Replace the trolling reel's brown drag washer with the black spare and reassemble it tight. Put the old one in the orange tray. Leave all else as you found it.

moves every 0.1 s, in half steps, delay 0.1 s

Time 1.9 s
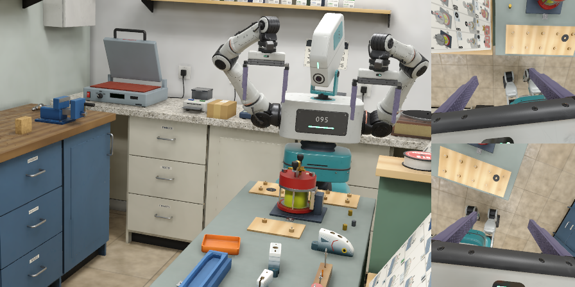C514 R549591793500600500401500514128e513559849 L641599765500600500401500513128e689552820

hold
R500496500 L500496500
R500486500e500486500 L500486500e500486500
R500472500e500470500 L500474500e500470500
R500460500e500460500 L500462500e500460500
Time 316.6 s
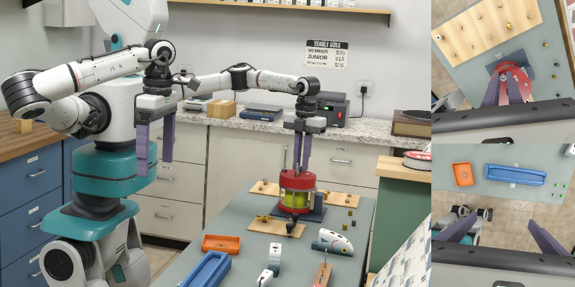C514 R471601591500600500468500405128e406557563 L577633722500600500576500435017e526569777

L498500499500616500500
L498500499500616500500e501500498
L498500499500616500500
L498500499500606500510
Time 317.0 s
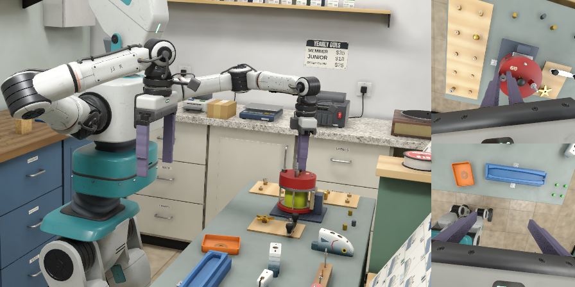C514 R471601591500600500468500405128e406557563 L577633722500600500497500400017e526570778

L498500499500566500500
hold
L500500500
L502500501500500500500
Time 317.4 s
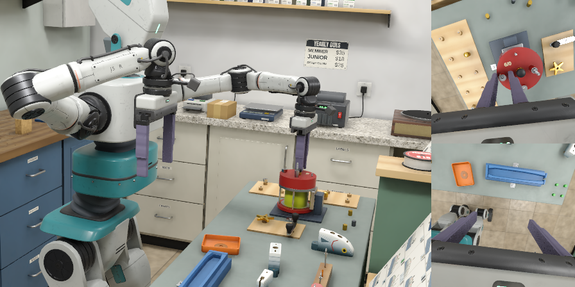C514 R471601591500600500468500405128e406557563 L576633721500600500458500409027e526571778

hold
hold
hold
L500502500502450501500
L500502500502402501500
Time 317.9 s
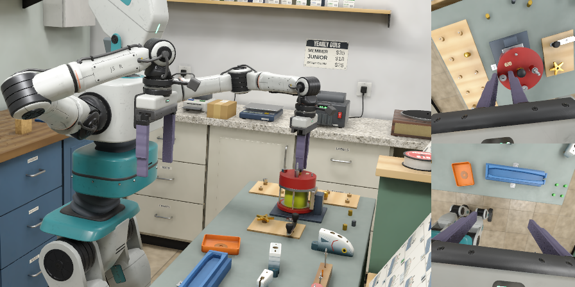C514 R471601591500600500468500405128e406557563 L576633722500600500458500409027e526571778

L500500500500386500500e496488502
L500498500500384500500
L500498500500384500500
L500500500500386500500
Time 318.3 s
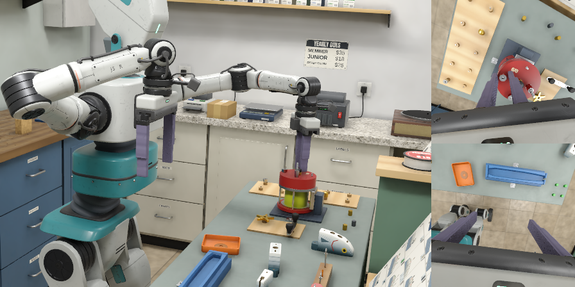C514 R471601591500600500468500405128e406557563 L576633722500600500537500407027e526569777

L500500500498386499500
L500500500500384500500
L500500500500384500500
L500500500500386500500e496488502
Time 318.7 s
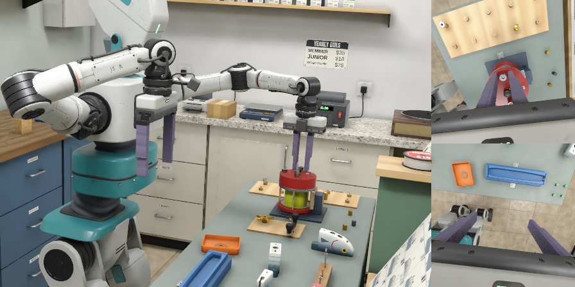C514 R471601591500600500468500405128e406557563 L576633722500600500595500469027e526569777

L499500502500386500500
L500500500500384500500
L501500498500384500500
L501500498500386500500
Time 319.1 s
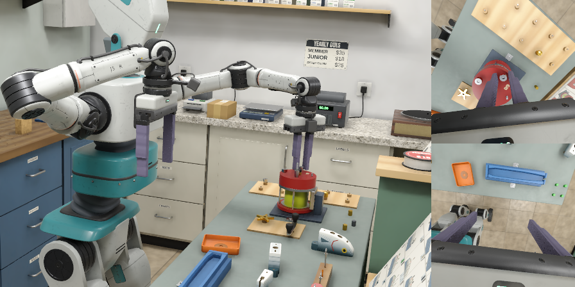C514 R471601591500600500468500405128e406557563 L576633722500600500584500554027e526567777

L500500500500386500500
L499500502500384500500e498488499
L500500500500384500500
L501500498501386498500
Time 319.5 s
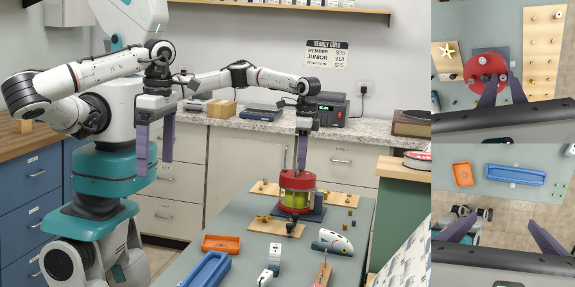C514 R471601591500600500468500405128e406557563 L576633722500600500511500599027e525566777

L500500500500386500500
L499500502500384500500
L499500502500384500500
L498500499500386500500e499486494
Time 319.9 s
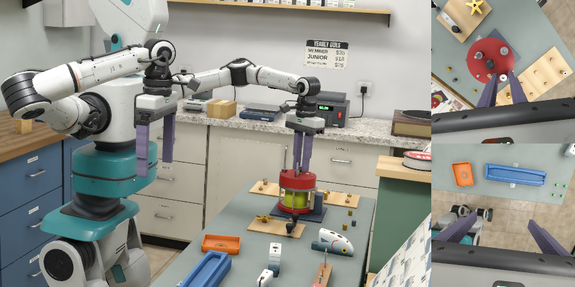C514 R471601591500600500468500405128e406557563 L576633722500600500430500572027e525564777

L501500498500386500500
L501500498500392500481
L500500500500434500500
L500500500500478500500
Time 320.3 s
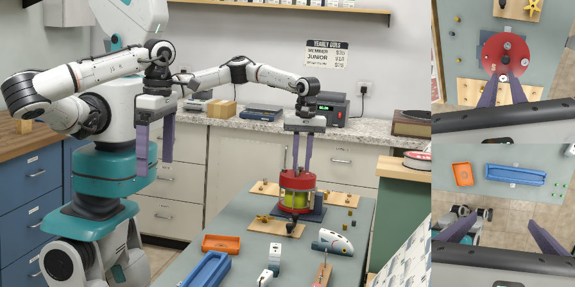C514 R471601591500600500468500405128e406557563 L576633722500600500400500494027e525562776

hold
hold
hold
L499500502500550500500
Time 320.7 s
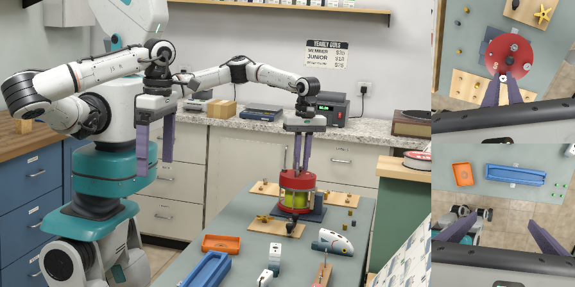C514 R471601591500600500468500405128e406557563 L576633722500600500401500484016e525562776

L500500500500598500500
L500500500500614500500
L500500500500614500500e503506499
L500500500500614500500
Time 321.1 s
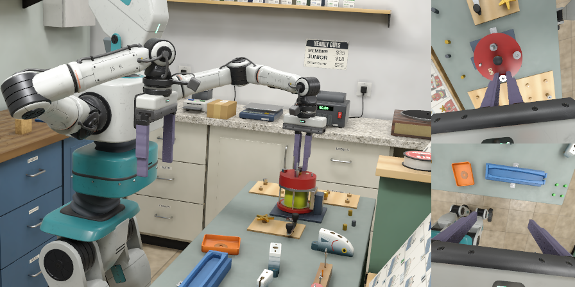C514 R471601591500600500468500405128e406557563 L576633722500600500414500552016e525564777

L502500501500616500500
L502500501502616501500
L502500501500614500500
L503500499500614500500e500502500
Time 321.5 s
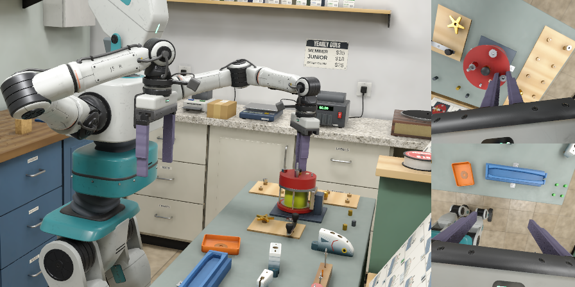C514 R471601591500600500468500405128e406557563 L576633722500600500485500599016e525565777

L501500498500616500500
L501500498500616500500
L501500498500616500500
L501500498500616500500
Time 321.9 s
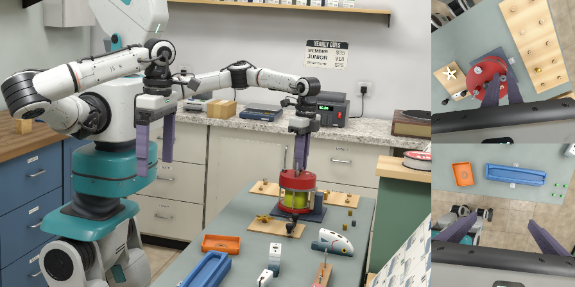C514 R471601591500600500468500405128e406557563 L576633722500600500559500581016e526567777

L501500498500614500500e500502500
L501500498500614500500
L501500498500616500500
L499500497500616500500
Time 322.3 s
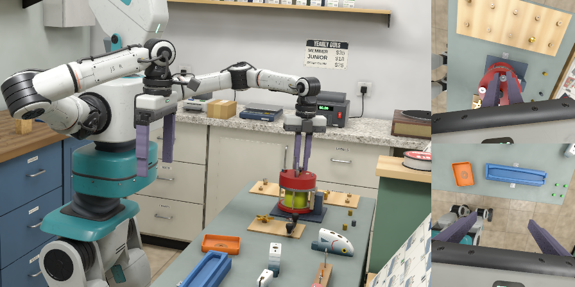C514 R471601591500600500468500405128e406557563 L576633722500600501600500495016e526568777

L499500497499616502500
L499500497499616502500e500502500
L499500497499614502500
L498500499500614500500
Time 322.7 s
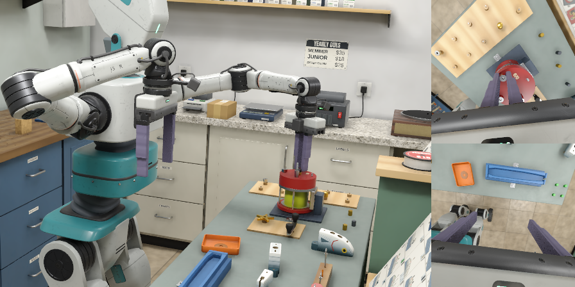C514 R471601591500600500468500405128e406557563 L577633722500600500559500419016e526569777

L498500499500616500500
L498500499500616500500
L498500499500608500510
L498500499500566500500e501496498
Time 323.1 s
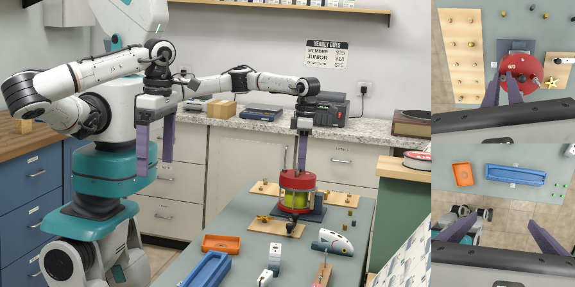C514 R471601591500600500468500405128e406557563 L577633722501600500476500403016e526571777

L498500499502522501500
hold
hold
hold
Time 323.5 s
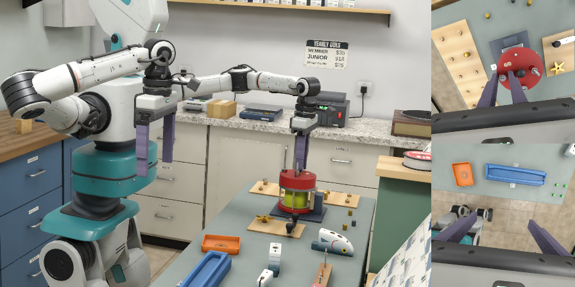C514 R471601591500600500468500405128e405557563 L576634721500600501458501409026e526570777

L501500503498450499500
L502500501498402499500
L500500500500386500500
L498500499500386500500
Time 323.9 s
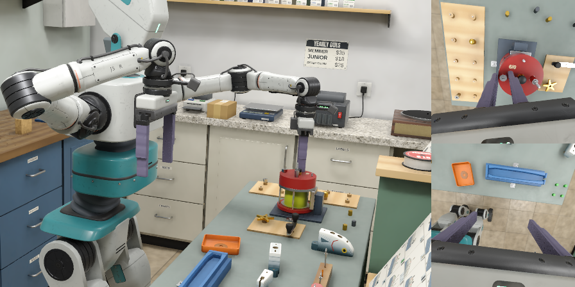C514 R471601591500600500468500405128e406557563 L577634722500600500493500400026e526570778

L500500500500384500500e498490499
L502500501500384500500
L500500500500386500500
L500500500500386500500
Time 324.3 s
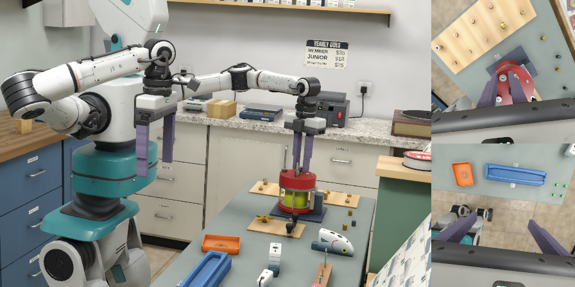C514 R471601591500600500468500405128e406557563 L577634722500600501580500440026e526569777

L500498500498384499500
L500500500498384499500
L500500500500386500500e499490497
L500500500500386500500
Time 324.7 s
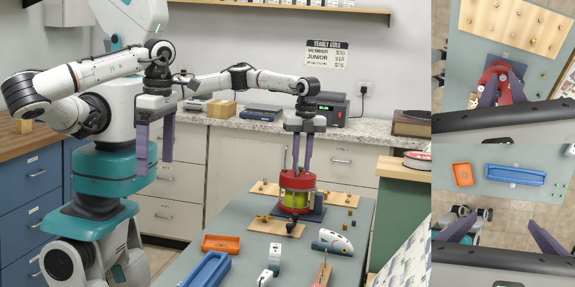C514 R471601591500600500468500405128e406557563 L576634722500600500597500524026e526569777

L498500499500384500500
L500500500500384500500
L500500500500386500500e499490497
L500500500500386500500
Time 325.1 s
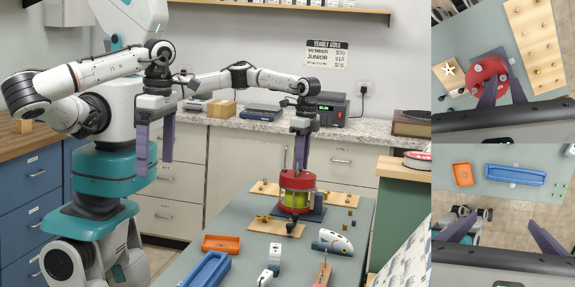C514 R471601591500600500468500405128e406557563 L577634722500600500543500590026e526567777

L500500500500384500500
L500500500500384500500
L500500500501386498500
L500500500501386498500e497486498
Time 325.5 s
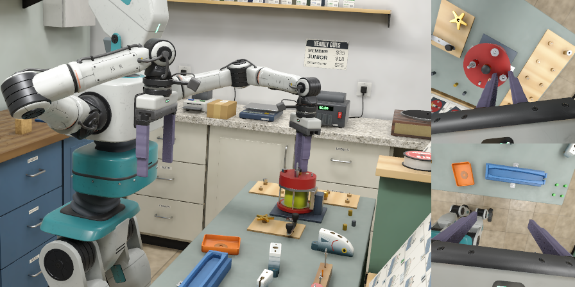C514 R471601591500600500468500405128e406557563 L576634722500600500468500595026e525565777

L500500500500384500500
L500500500500384500500
L500500500500386500500
L498500499500394500482
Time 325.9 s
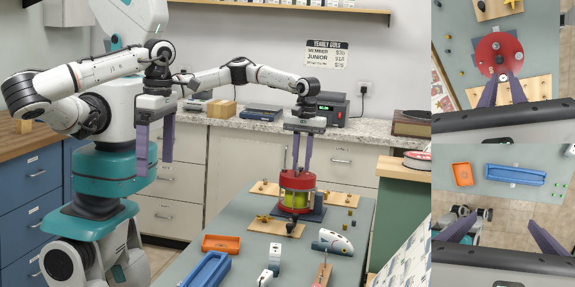C514 R471601591500600500468500405128e406557563 L577634722500600500403500524026e525563776

L498500499500434500500
L500500500500478500500
hold
hold
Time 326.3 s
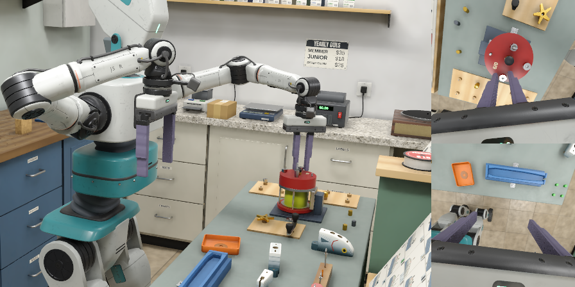C514 R471601591500600500468500405128e406557563 L576634722500600500401500484017e525562776

hold
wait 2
L500500500500548500500e500498500
L500500500500598500500
L500500500500614500500
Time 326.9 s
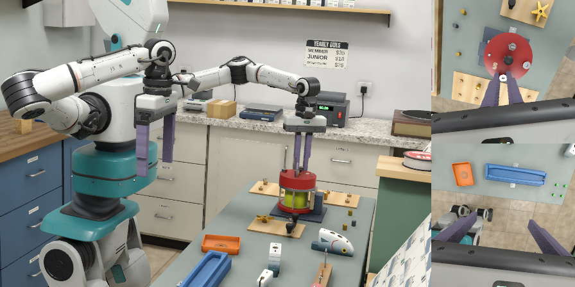C514 R471601591500600500468500405128e406557563 L576634722500600500400500499017e525562776

L500500500500614500500
L500500500500614500500
L500500500500616500500
L500500500500616500500e501502498
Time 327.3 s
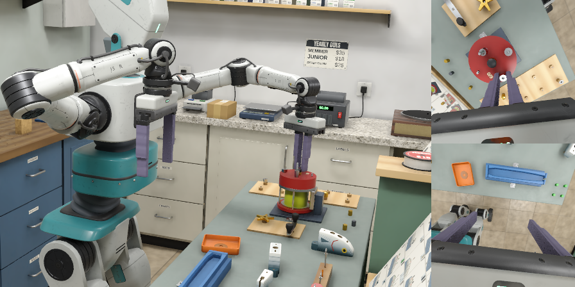C514 R471601591500600500468500405128e406557563 L576634722500600500435500576017e525565777

L500500500502614501500
L500500500502614501500
L500500500500616500500
L500500500500616500500
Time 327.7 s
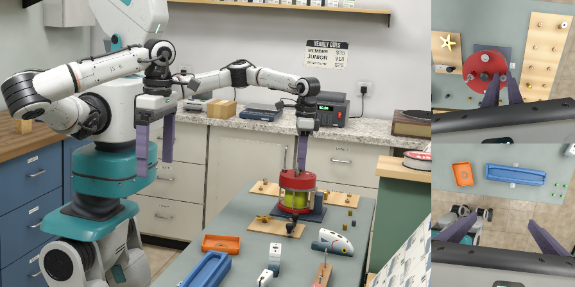C514 R471601591500600500468500405128e406557563 L576634722500600500518500598017e525566777

L501500498500616500500
L501500498500614500500e500502500
L501500498500614500500
L500500500500616500500
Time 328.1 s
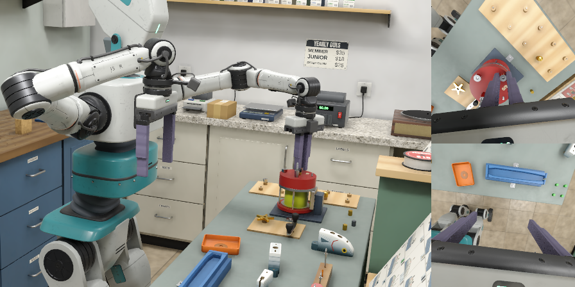C514 R471601591500600500468500405128e406557563 L576634722500600500588500548017e526568777

L500500500500616500500
L500500500500616500500
L501500498500616500500e501500498
L500500500500614500500
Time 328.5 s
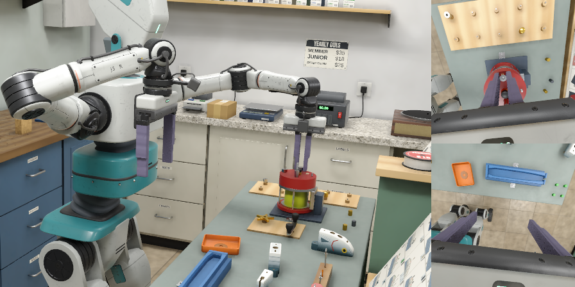C514 R471601591500600500468500405128e406557563 L576634722500600500593500462017e526569777

L498500499500614500500
L498500499500616500500
L498500499500616500500
L498500499500614500500
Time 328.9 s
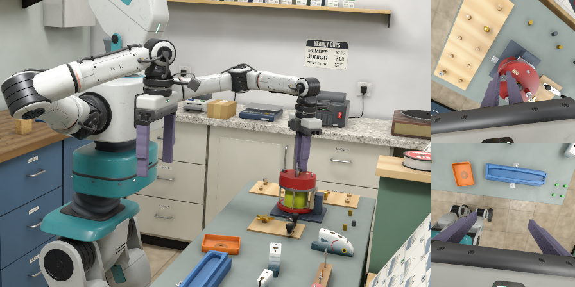C514 R471601591500600500468500405128e406557563 L577634722500600500530500405017e526570778

L500500500500606500510
L500500500500566500500e501498498
L500500500500524500500
hold
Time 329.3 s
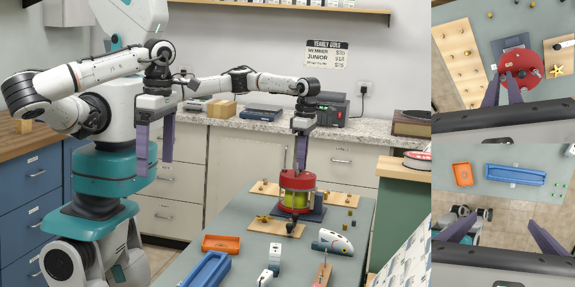C514 R471601591500600500468500405128e406557563 L577634722500600500459500409020e526571778

L500500500
hold
hold
L500500500500452500500
L500500500500404500500
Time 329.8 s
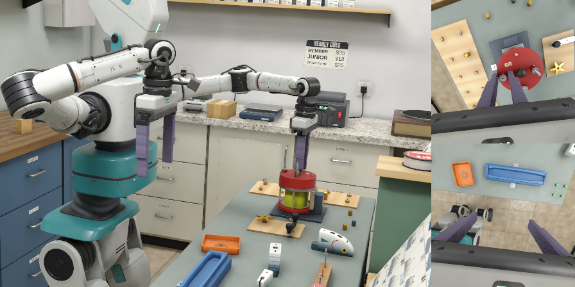C514 R471601591500600500468500405128e406557563 L576634722500600500458500409027e526571778

L500500500500390500500
L500500500500390500500e499490497
L500500500500390500500
L500498500500390500500
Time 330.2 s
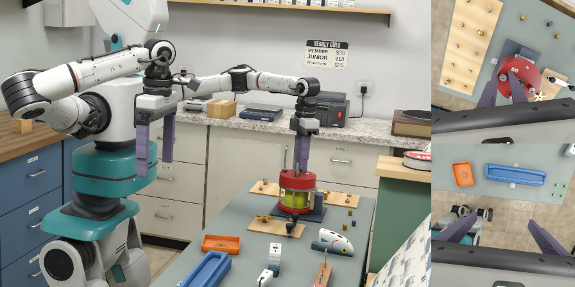C514 R471601591500600500468500405128e406557563 L576634722500600500524500403027e526570777

L500500500500390500500
L500500500500390500500
L500500500500388500500
L500500500500388500500e497490501
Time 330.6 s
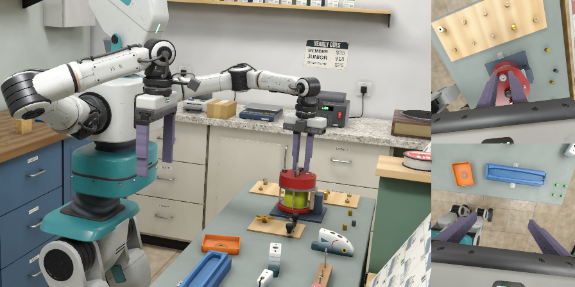C514 R471601591500600500468500405128e406557563 L576634722500600500593500463027e526569777

L500500500498390499500
L500500500498390499500
L500500500500390500500
L500500500500390500500
